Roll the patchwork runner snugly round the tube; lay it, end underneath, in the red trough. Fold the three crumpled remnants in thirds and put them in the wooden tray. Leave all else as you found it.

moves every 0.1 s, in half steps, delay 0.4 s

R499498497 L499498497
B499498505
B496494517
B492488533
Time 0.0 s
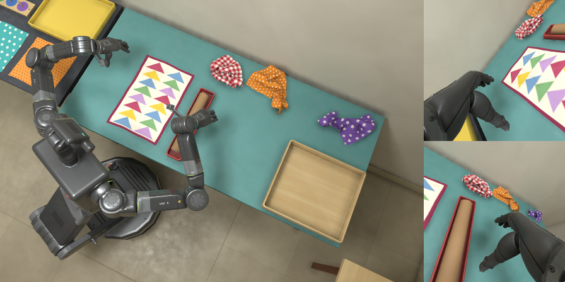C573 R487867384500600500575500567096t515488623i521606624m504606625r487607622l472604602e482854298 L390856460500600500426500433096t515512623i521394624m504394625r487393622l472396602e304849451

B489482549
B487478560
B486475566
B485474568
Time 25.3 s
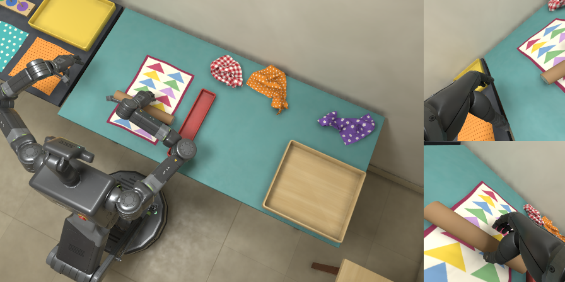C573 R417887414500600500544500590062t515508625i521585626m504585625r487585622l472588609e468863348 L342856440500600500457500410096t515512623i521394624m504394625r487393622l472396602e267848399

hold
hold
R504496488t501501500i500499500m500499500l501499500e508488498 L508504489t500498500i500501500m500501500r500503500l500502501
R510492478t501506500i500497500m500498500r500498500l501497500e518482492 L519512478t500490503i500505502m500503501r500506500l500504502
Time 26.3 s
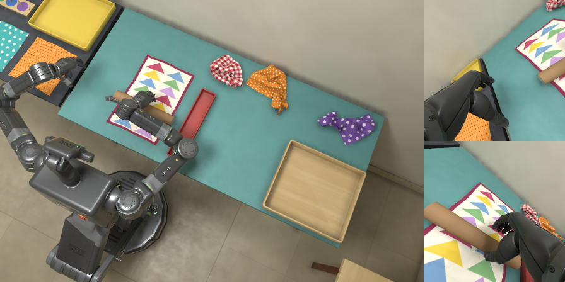C573 R418883411500600500544500590057t515512625i521583625m504584625r487584622l473585610e471859348 L345859437500600500457500410093t515506625i521398625m504397626r488398622l472399604e267849400

R521492457t500507500i500497500m500497500r500498500e527484471 L540532456500502500500t500494499i500508500m500511500r500505500l500505501
R516496457t500502500m500496500r500498500l500497500e524492472 L540532456t500492500i500503500m500511500r500505500l499503500
R513504459t500503500i500497500m500498500e524490472 L537534456t500492500i500504500m500505500r500505500l500502500
R509508462t500499500m500498500r500498500e523482474 L535530460t500498500i500504500m500505500r500505500l499499499
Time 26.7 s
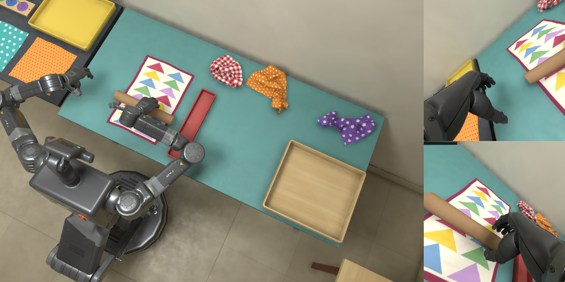C573 R423881402500600500544500590053t515514624i521581625m504583625r487582622l473584609e479852342 L353866428500600500456500410078t515500626i521407626m504405626r488407622l473408608e271853402

R506512463t500502500l500499500e519486476 L532530461t500498500r500505500l499497498
R504514463t500507499i500497500m500498500r500498500l500498500 L532530461t500498500i500504500m500504500r500505500l499500498
R504514463t500501500i500499500m500499500r500498500 L534530462i500504500r500504500l499496499
R502516462t500504500i500497500m500498500r500498500l500498500 L533530463t500497500i500504500m500503500r500504500l499493498e538514514
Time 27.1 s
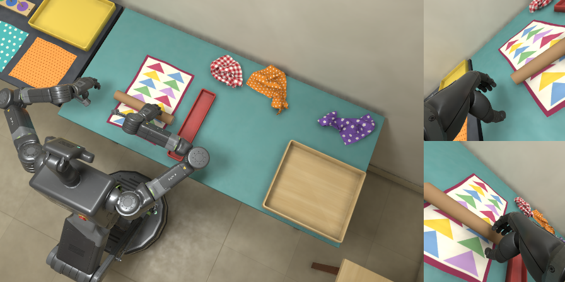C573 R426881394500600500545500589046t515517624i521578625m504579625r487579622l473580609e484849336 L361873420500600500456500410060t515491625i521414626m504417626r488414622l473417611e277856405

R501518464t500497500i500499500m500497500r500498500 L532532462t500497500i500504500r500503500e536510513
R502518467t500499500i500498500r500498500l500498500 L531530464t500497500i500505500m500504500r500504500e535506512
R501518469t500502500m500499500 L529530468t500496500e534508509
R502520471t500508499i500497500m500499500r500498500l500498500 L524530472t500495500i500503500m500503500r500503500e530506507
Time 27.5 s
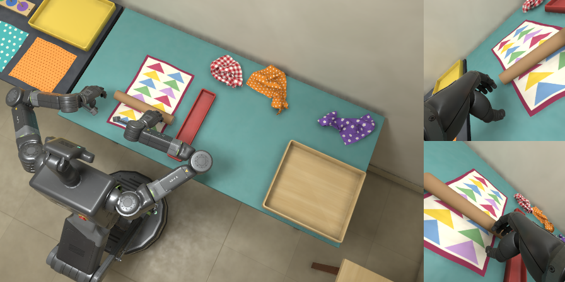C573 R427884387500600500545500589040t515522624i521575625m504577625r487577622l473579609e487848332 L367880413500600500456500410053t515488625i521419626m504421626r488420622l473417610e285861408

R501522478t500501500i500499500 L519530476e523510503
R501524482t500503500i500497500m500497500l500498500 L516530479t500494499i500505499m500503499r500502500l500501500e520514501
R500526487t500497500i501500500m500498500r500499500l500499500 L513532484t500488498i500508499m500505499
R498528490t500498500m500498500r500499500l500499500 L508530489t500499500i500501500m500501500r500502500l500505500
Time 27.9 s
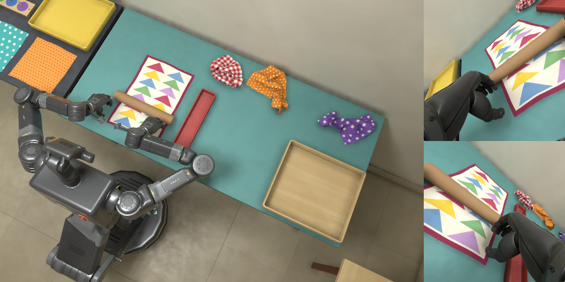C573 R428887380501600500545500590039t515521624i521574625m504575625r487575622l473577609e489851328 L373886406500600500456500410045t515485625i521425626m504425626r488424622l472410609e292863410

R498526495 L506526492t500497500i500501500m500501500l500510500
R500524496 L504524493t500504500i500497500m500499500l500513500
R502516496i499500500 L503518495t500502500
R502510496 L502510496
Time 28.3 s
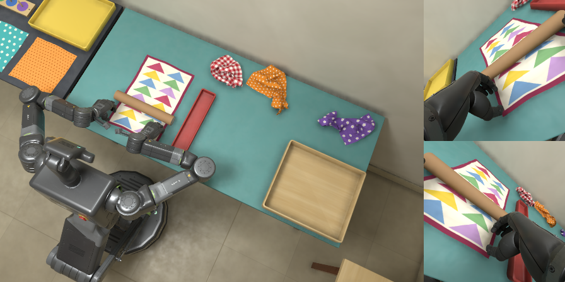C573 R428893377501600499545500589032t515525624i521571625m504572625r487573622l473575609e490854326 L377893402500600500456500410032t515476624i521430625m504429625r488427622l472411609e296865411

R499506497 L501504498
hold
hold
hold
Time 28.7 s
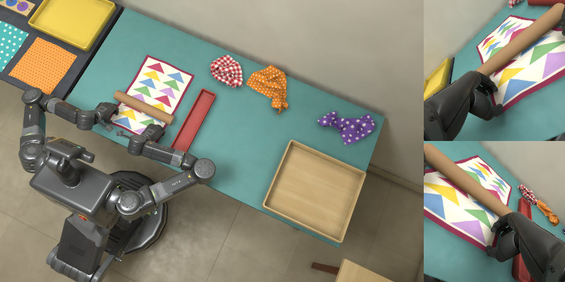C573 R428898376501600500545500589034t515522624i521572625m504572625r488572622l473574609e490857324 L378898401500600500456500410033t515477624i521429625m504429625r488428622l472424609e297868410

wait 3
R498498499 L499496497
hold
R498498499
hold
hold
R498500499502500501500 L498500499
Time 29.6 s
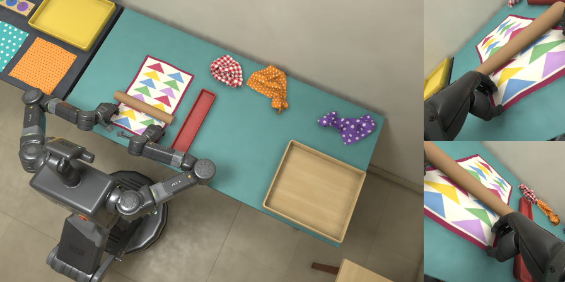C573 R428899376500600500545500589034t515522624i521572625m504572625r488572622l473574609e490857324 L378898401500600500456500410034t515478624i521429625m504429625r488428622l472425609e297869410

R498504499 L498504499503500499500
R499508497 L498508499
R501508498503498499500 L499510497503500499500
R501508498 L498510499503500499500
R501510498503500499500 L498510499
R499510497503500499500 L496508498503500499500
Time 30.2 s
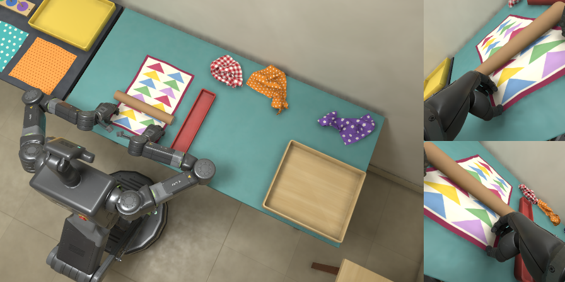C573 R428899376500600500545500589034t515522624i521572625m504572625r488572622l473574609e490858324 L378899401500600500456500410034t515478624i521429625m504429625r488428622l472425609e296869410

R498508499 L499506497
hold
R500504500t501499501
hold
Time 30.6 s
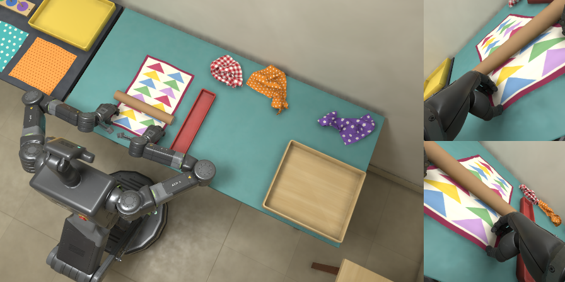C573 R428901376500600502544498590034t515522624i521572625m504572625r488572622l473574609e490859323 L378901401501600502456502410034t515478624i521429625m504429625r488428622l472425609e296870409

L498504499
R501504498 L498502499t500501501
R501502498
Rt501498501 Lt500502501
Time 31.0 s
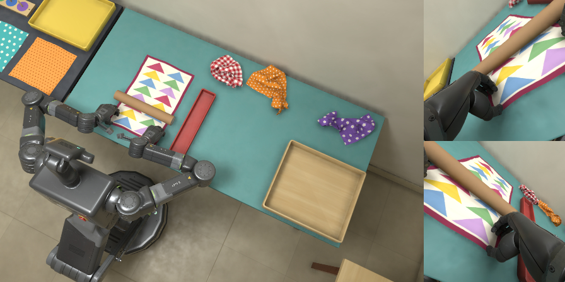C573 R428901376500600502544498590034t514523624i521572625m504572625r488572622l473574609e490859323 L378901401501600503456503410033t515477624i521429625m504429625r488428622l472425609e296870409

Rt501498501
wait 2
Rt501501500i500498500m500498500r500497500l500497500 Lt500499500i500502500m500502500r500502500l500503500
R500504500t501504499i500499500m500499500r500494500l500494500 L500504500t500496499i500501500m499500500r500505500l500506500
R500502500t501510498i500497500m500498500 Lt501490498i500504500m500502500
R501502503t502519495i500492498m500496498 L501502503t500497500m500503500r500502500l500502500
R503502504t502520494i500491498m500495498 Lt501494499m500502500r500502500l500502500
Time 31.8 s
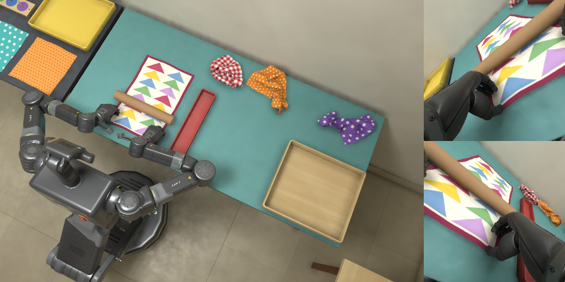C573 R428901376500600502544498590034t515523625i521572625m504571625r488572622l473574609e490859323 L378901401501600503456503410033t515477625i521429625m504429625r488428622l472426609e296870409

R503500504t502525490i500487496m500492497r500498500l500498500 L500500504t500502501
R501498503t502521491i500488496m500492498r500497500l500497500 L501502503t500498500i500504500m500504500r500504500l500503500
R501500503i500491497m500493499r500497500l500497500 L501500503t499498501
R501502503t501509496i499490497m500495500r500496500l500496500 L501502503i500504500m500504500r500504500l501504500
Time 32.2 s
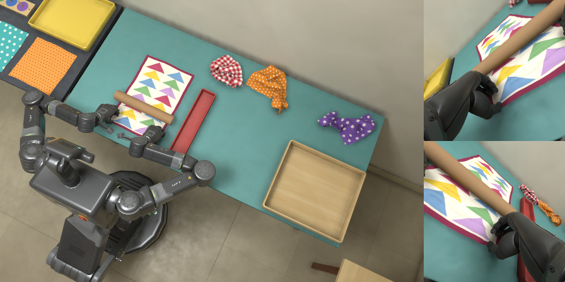C573 R428901377501600502544498590015t516536622i521565624m504568624r488567622l472569609e490859323 L378901401501600503456503410025t515472624i521432625m504432625r488433622l472431609e296870409

R502504501t501508497i499490497m500496500r500496500l500496500 L501502503t500496500i500504500m500504500
R502506501i499488496m500496499r500496500l500496500 L501502503t501494499m500501500r500504500l500505500
R502506501t502510496m500496499r500497500l500497500 L501502503t502483495i500508498m500504499r500504500l500504500
R502504501i500487496m500495499r500497500l500497500 L501502503t500497500i500503500m500504500r500504500l500504500
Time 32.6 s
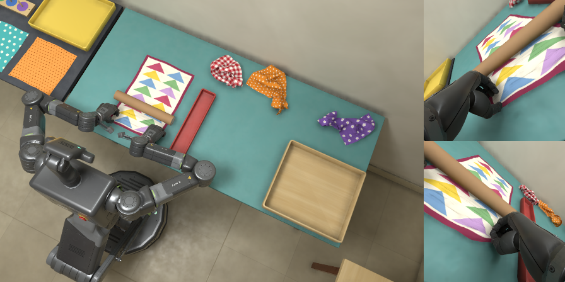C573 R429902378501600502544498590000t517554615i521559623m504559622r488563622l472565609e490859323 L378901402501600503456503410020t515471624i521436625m504435625r488436622l472434609e296870409

R503504504t502511495 L501500503t499500502i500503501
Rt503512493i499486495m501494498r500498500l500498500 L503498504t499503502i500501501m500504501r500504500l500504500
R501504503t503513493m501494498r500498500l500498500 L501500503t499499501i500504500m500504500r500505500l500505500
R502504501i499486495 L501502503t499497500i500505500m500505500r500505500l500505500
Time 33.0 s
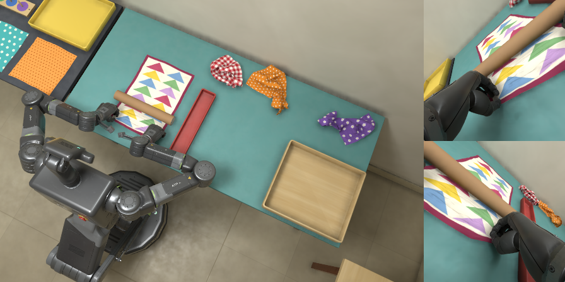C573 R429902378501600503544497590000t516554617i521558623m504558623r488559622l472561609e490860322 L379901403501600503456503410004t516460622i521443624m504439625r488441622l472439609e296870409

R502504501t503514493 Lt500496500m500505500r500505500l500505500
Ri499485494m500493497r500499500l500499500 Lt500495500i500505500m500505500r500505500l500505500
R500504500t503515492r500498500 L500504500t500495500i500505499m500505500r500505500l500504500
Rl500499500 Lt500494500i500505499m500505500
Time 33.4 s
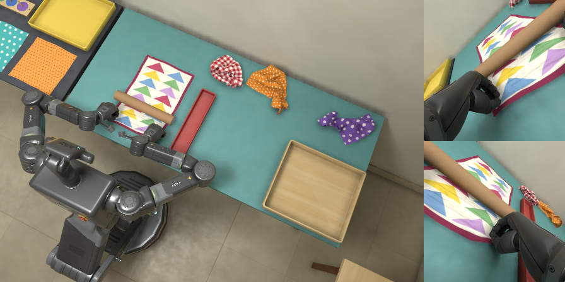C573 R429902379501600503544497590000t516553617i521558624m504557624r488556622l472558609e490860323 L379901403501600503456503410001t515462624i521446625m504444625r488446622l472445609e296870409

Ri498485494 L499504502t500492499i500503499m500501500
Lt502481493i499511496m501504498
Lt504466485i498519492m501510495
Rl501499500 Lt505460479i497522489m501512494
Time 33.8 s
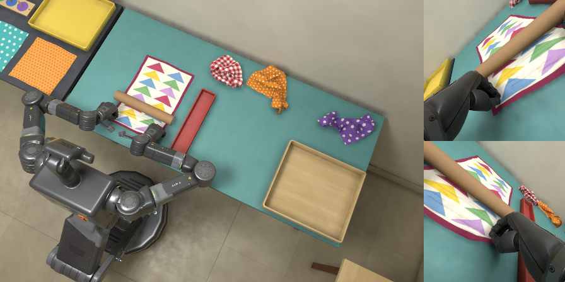C573 R429902379501600503544497590000t516554618i522557624m503556624r488554622l472557609e490859322 L379901403501600503456503410000t515460625i521449626m504450626r488452622l472450609e296870409

Lt506462480
hold
Rm501493497
Lt506465481
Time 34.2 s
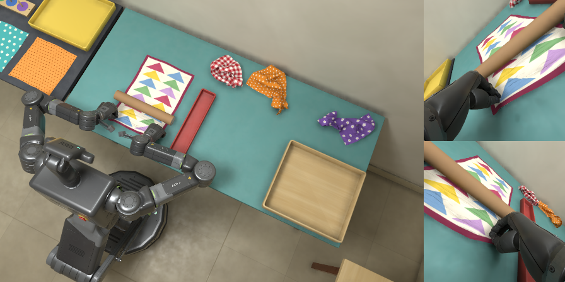C573 R429902379501600503544497590000t516554618i522557624m503556624r488554622l472556609e490859322 L379901404501600503456503410000t514456625i521450625m504453625r488453622l472451609e296870409

hold
Rt503515491
hold
hold
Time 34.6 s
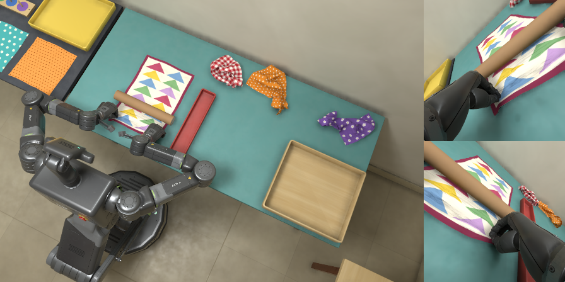C573 R429902379501600503544497590000t516554618i522557624m503556624r488554622l473555609e490859323 L379901404501600503456503410000t514453624i522450626m504453625r488453622l472451609e296870409

R500500500 L500498500
R500496500 L500496500
R502492501 L502490501
R502486501i498484493 L502484501
R502482501 L500482500
R500480500 L500482500
R500482500 L500482500
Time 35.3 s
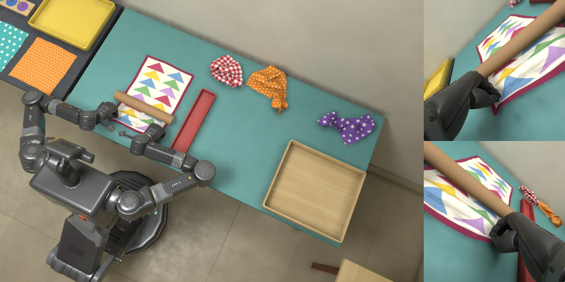C573 R429901379501600503544497590000t516554618i522557625m503556624r488554622l473555609e490859323 L379901404501600503456503410000t514453624i522450626m504453625r488453622l472451609e296870409

R502482501 L502482501
R502484501 L502486501t501504500i499500500m500497500r500496500l500496500
R502484501 L502488501
R500488500 L500490500m499497500
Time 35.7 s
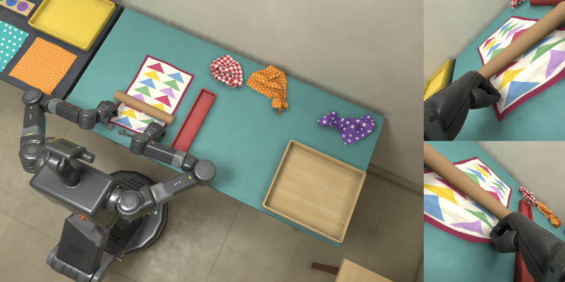C573 R430899380501600502544498590000t516554618i520558625m503556624r488554622l473555609e490858323 L379898404501600503456503410000t514453624i522450626m504453625r488453622l472451609e296869410

R500492500 L500490500t500499498i500502499
Lt500498499m500499500
Lt501496499i500502499m500501500
Lt501495498i500502499
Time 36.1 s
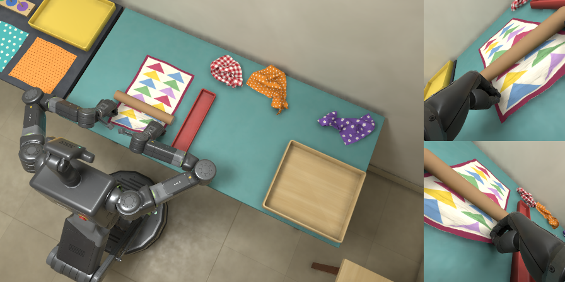C573 R430896380501600502544498590000t516554618i520558625m503556624r488554622l473555609e491856323 L380896405501600503456503410000t515457625i521448626m504451625r488450622l472448609e297868410

Lt501495498
Lm501501499
Lt501496499
Lt501497499r500499500
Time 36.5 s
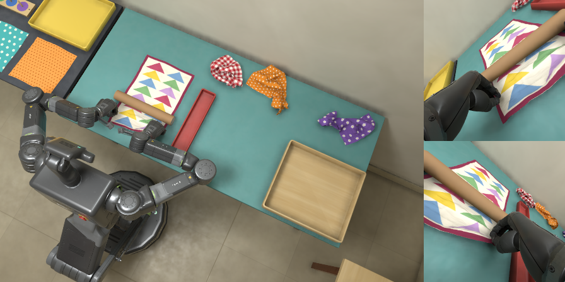C573 R430895380501600502544498590000t516554618i520558625m503556624r488554622l473555609e491856324 L380895405501600503456503410000t514457624i522449626m503450626r488449622l472447609e297867411

L497500496t501501500i500499500m500498500r500497500l500497500
L497502494t500506500i500495500m500494500r500494500l500494500
L496502491t500512500i500487501m500491500r500492499l500492500
L497502489t500506500i500494500m500495500r500495500l500496500
L497502489t501508500i499493500m500492500r500492500l500493500
L498504490t501503500i499498499m500495500r500495500
L498504490t501508501i499492500m500491501r500491500l500491500
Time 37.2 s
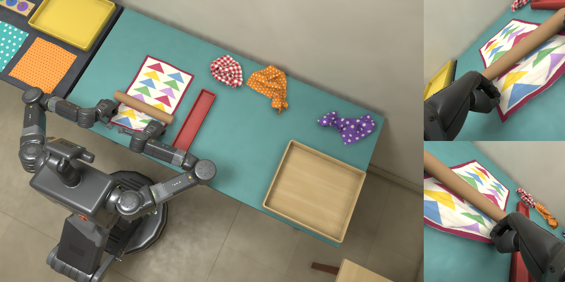C573 R430895380501600502544498590000t516554618i520558625m503556624r488554622l473555609e491856324 L380895404501600503456503410000t514461624i522446625m504446625r488445622l472443609e297867410

L497504489501500498500t500504501i500496500m500496500r500496500l500496500
L496504491t500508500i500492500m500492500r500492500l500492500
L496504491t500511500i500489500m500489500r500489500l500489500
L497506494
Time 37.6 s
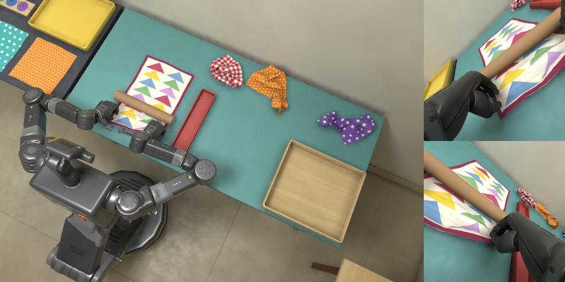C573 R430895380501600502544498590000t516554618i520558625m503556624r488554622l473555609e491856324 L379896403501600503456503410017t515469624i521437625m504437625r488437621l472435609e297868410

L497508494i500495500
L498510495
L498508495
L499506497
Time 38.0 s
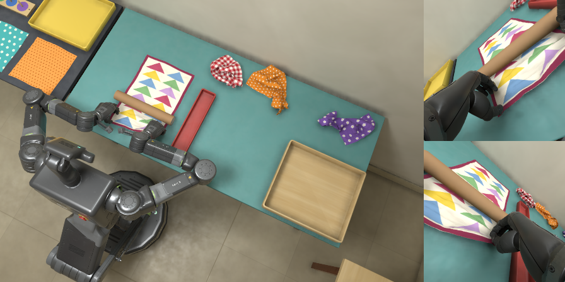C573 R430895380501600502544498590000t516554618i520558625m503556624r488554622l473555609e491856324 L379897401502600503456504410039t515480624i521426626m504426626r488425621l472423610e297869410

L499502497
hold
hold
hold
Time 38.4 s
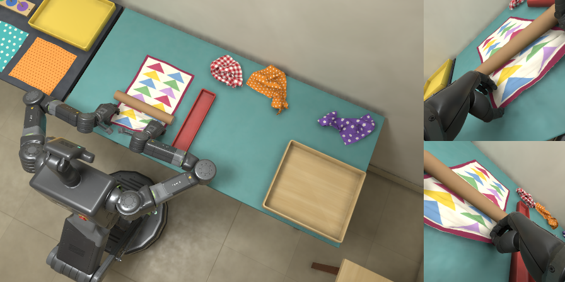C573 R430895380501600502544498590000t516554618i520558625m503556624r488554622l473555609e491856324 L378899400502600503456504410045t515483625i521423625m504423626r488422621l472420609e297870409

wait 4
L498500499
L498504499
L498508499
L500510500
L500510500
L498508499
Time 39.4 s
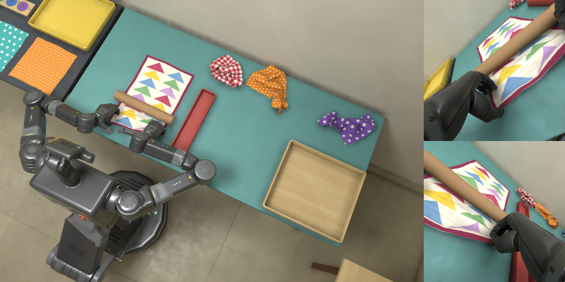C573 R430895380501600502544498590000t516554618i520558625m503556624r488554622l473555609e491856324 L378900400502600503456504410045t515483625i521423625m504423626r488422621l472420609e296871409

hold
L498506499
R498498499 L498504499
hold
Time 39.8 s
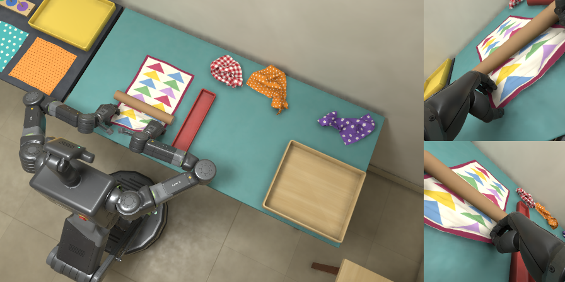C573 R430895380501600502544498590000t516554618i520558625m503556624r488554622l473555609e491856324 L378901400502600503456504410046t514484624i521423625m504423626r488422621l472420609e296871408

hold
L499502497t501499500
hold
hold
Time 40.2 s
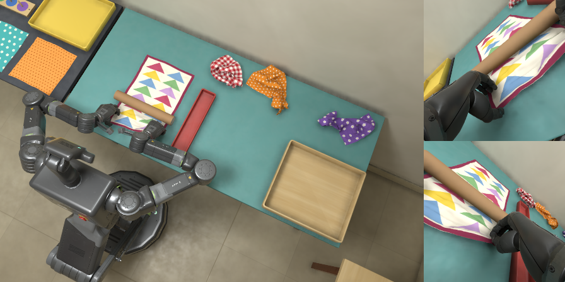C573 R430895380501600502544498590000t516554618i520558625m503556624r488554622l473555609e491856324 L378901401502600503456503410046t515484624i521423625m504423626r488422621l472420609e296871408

Lt501496500i500502500m500501500r500502500l501502500
L500504500t501491499i500505499m500503499
Lt501482497i500509499m500505499r500504500l500504500
L501502503t503471493i500513497m500508498
L501502503t502473492i500513497m500508498r500507500l500506500
L501500503t502479492i499513497m500509498r500508500l500507500
L500500500t501490497m500507499r500508500l500508500
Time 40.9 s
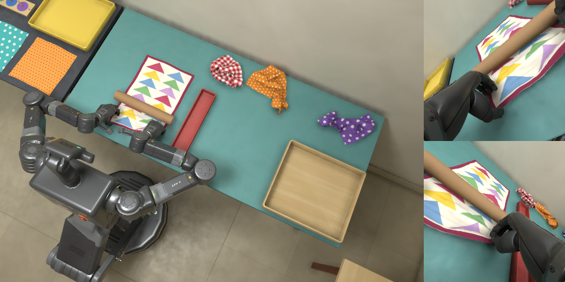C573 R430895380501600502544498590000t516554618i520558625m503556624r488554622l473555609e491856324 L378901401502600503456503410040t515481624i521427625m504425625r488424621l473422609e296871408

L500502500t500499501i500504500m500505500r500507500l500507500
L501504503t500502503m500503501r500506500l500506500
L501506503t499505503i500502500r500505500l500505500
Lt499504503m500501501r500504500l500504500
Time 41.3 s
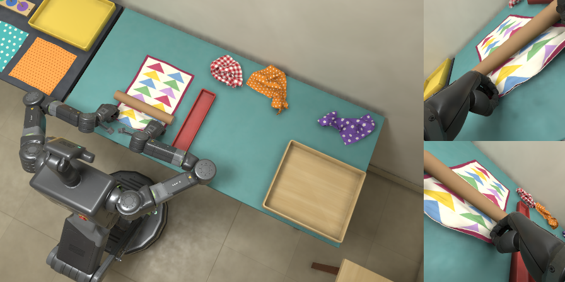C573 R430895380501600502544498590000t516554618i520558625m503556624r488554622l473555609e491856324 L379902401502600503456504410000t517452616i520440623m504435623r488432622l472430609e296872408

L499506502t499506503i500500501r500503500l500503500
L499506502t500500501i500503500m500501501
L499504502t500497499i500503499m500501500r500502500l500502500
L499504502t501488495i500507498m500504499
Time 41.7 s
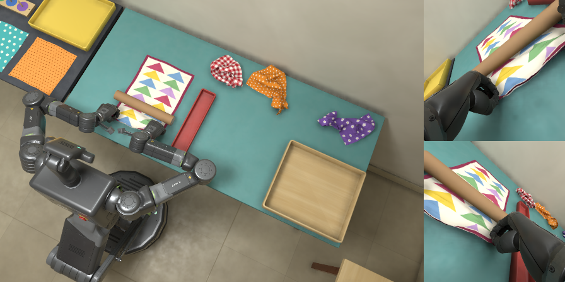C573 R430895380501600502544497590000t516554618i520558625m503556624r488554622l473555609e491856324 L379902402502600504456504410000t517453618i521442623m504440623r488439622l472437609e296872408

L499504502t501487494i500508497r500502500l500502500
L501504503t502483492i500511497m500505499
Lt503482491i499512496m500504499
L501504503t503481490i499512495m500505498r500502500l501502500
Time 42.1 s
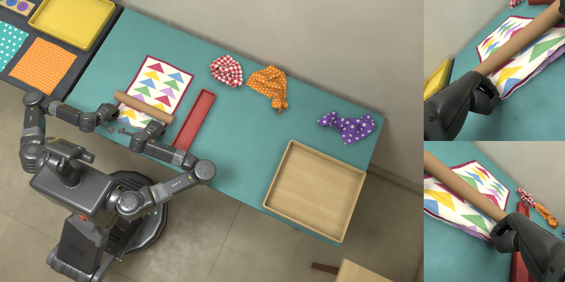C573 R430895380501600502544498590000t516554618i520558625m503556624r488554622l473555609e490856324 L379902403502600504456504410000t516455620i520444623m504442623r488442622l472440609e296872408

Lt503481490i499513495r500502500l500503500
L499504502m500504499r500502500
Lt504481490i499514494r500502500
L500504500t504481490m501504499l500501500
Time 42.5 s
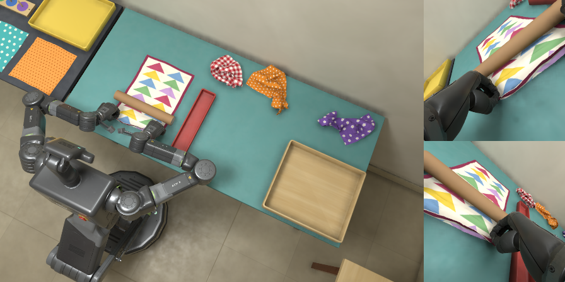C573 R430895380501600502544498590000t516554618i520558625m503556624r488554622l473555609e490856324 L380902403502600504456504410000t515452619i521445623m504446623r488444622l472442609e296872408

Lt504481490i498515494m501504499r500502500
Ll501501500
hold
L498504499t504480489i499516493m500505498r500501500l500501500
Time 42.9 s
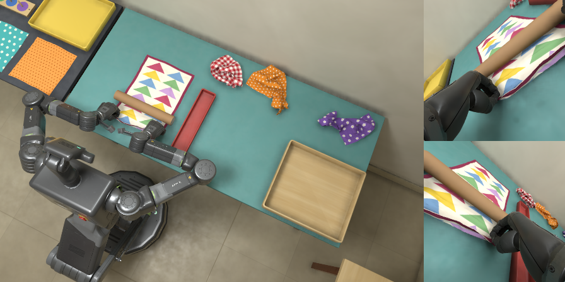C573 R430895380501600502544498590000t516554618i520558625m503556624r488554622l473555609e490856324 L380902404502600504456504410000t515450619i522446624m504448622r488447622l472445609e296871408

Ll500501500
hold
Li500517493l500501500
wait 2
Lt504481489m500504498r500501500l500501500
Lm500505498
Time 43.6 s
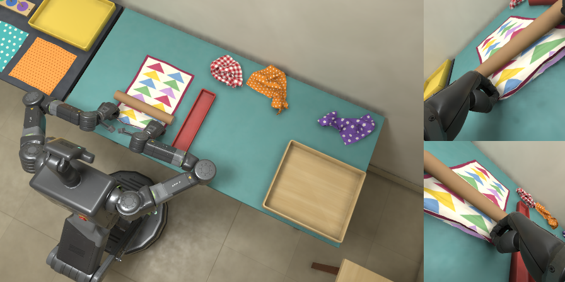C573 R430895380501600502544498590000t516554618i520558625m503556624r488554622l473555609e491856324 L380902404502600504456504410000t515451620i520445624m504448623r488449622l472447609e296871408

hold
Lt504482490r500501500
L499502497
R500498500 L499500497t504482490
L500496500i496515494
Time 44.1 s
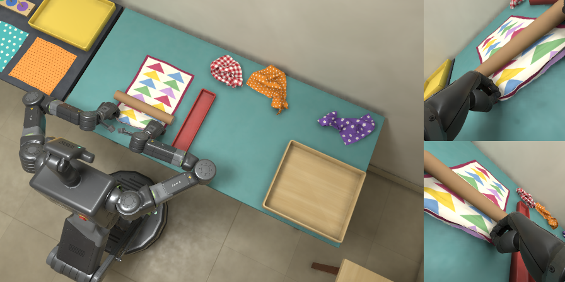C573 R430895380501600502544498590000t516554618i520558625m503556624r488554622l473555609e491856324 L380902404502600504456504410000t515447619i524448624m504449623r488450622l472448609e296871408

Ll500501500
Lm501506497
Lt503490494i495506497r500501500
hold
Lt503494497i497505497m500503499
L499496497t504492496i499509496m501504499
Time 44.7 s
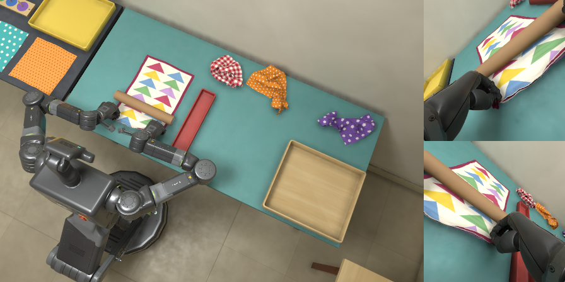C573 R430895381501600502544498590000t516554618i520558625m503556624r488554622l473555609e491856324 L380901404502600503456504410000t516440615i524456622m504451622r488450622l472449609e296871408

L499492497t505493496
L499488497t503502501i498504499m501501500r500497500l500498500
L500486500t501516506i498495501m500495501r500493500l500495500
L501486498t500526508i499488502m500490501r500489500l500492500
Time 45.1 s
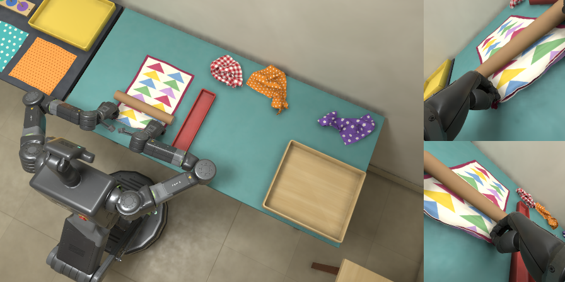C573 R430895381501600502544498590000t516554618i520558625m503556624r488554622l473555609e491856324 L380901404502600503456504410000t514439615i522454622m503450623r488451622l472449609e296871409

L499490497t500524509i500490501m500492502r500494500l500495500
L500492496t499529509i502485503m500488503r500492500l500494500
L499494497t499527509i502487504m500490503r500497500l500495500
L500494496497500501500t498532509i503482505m499488503r500493500l500491500
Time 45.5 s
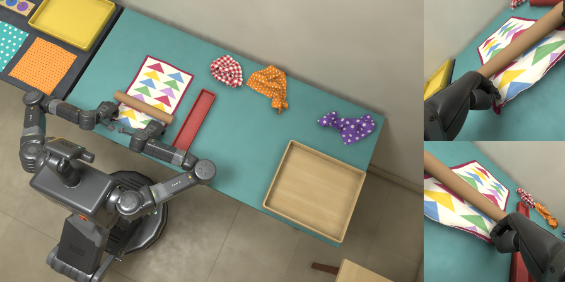C573 R430895381501600502544498590000t516554618i520558625m503556624r488554622l473555609e491856324 L380899404502600503456504410000t514441616i522452623m504450623r488447622l472446609e296871409

Lt498528509i502486506m499490504r500499500l500497500
L500496496t498533508i503481506m499485504r500495500l500494500
L499494497t498525507i502488504m500493502r500501500l501500500
L499494497t500512501i500492500m501493500r500495500l500495500
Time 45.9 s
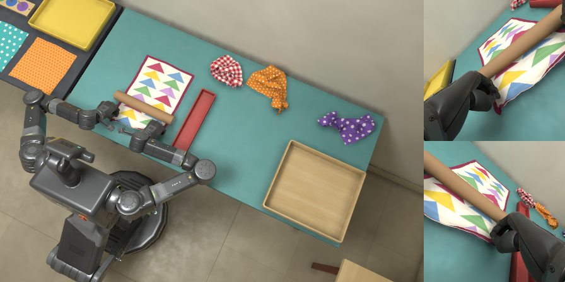C573 R430895381501600502544498590000t516554618i520558625m503556624r488554622l473555609e491856324 L380898404502600503456504410000t514442615i522452621m504448622r488438622l472438609e297870409

L499496497t501503501i499498500m501498500r500498500l500498500
L499496497t501507501i499493500m500493500r500493500l500493500
L499496497t501511501i498490500m500490500r500489500l500489500
Lt501513500i498487499m500487500r500488500l501489500
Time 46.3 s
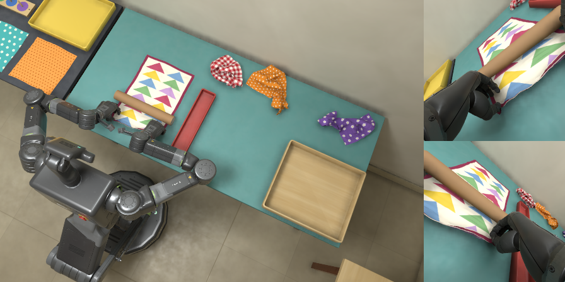C573 R430895381501600502544498590000t516554618i520558625m503556624r488554622l473555609e491856324 L380897403501600502456502410021t512471623i525435627m503435626r488435622l473433609e298870410

Lt501509500r500491500l500491500
hold
hold
Lt501500500i499500499
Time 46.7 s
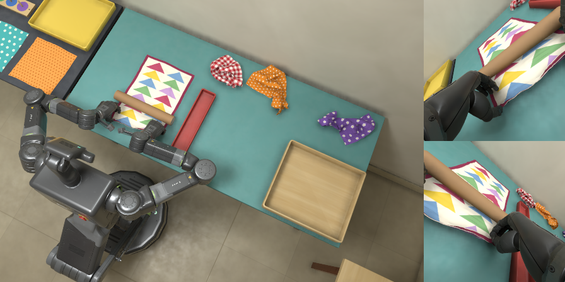C573 R430895381501600502544498590000t516554618i520558625m503556624r488554622l473555609e491856324 L380897403501600502456502410041t513481624i523425627m504425626r488425622l472422610e298870410

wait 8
L499500497t500499500i500501500m500501499r500501500l500501500
L500502496499502502500t500497500i500503500m500503499r500503500
L499504493499504502500t500496500i500502500m500501499l500504500
L499504493500506500500t501488499i500506500m500503500r500505500l500506499
L499504493t500496500i500504500m500504500l500502499
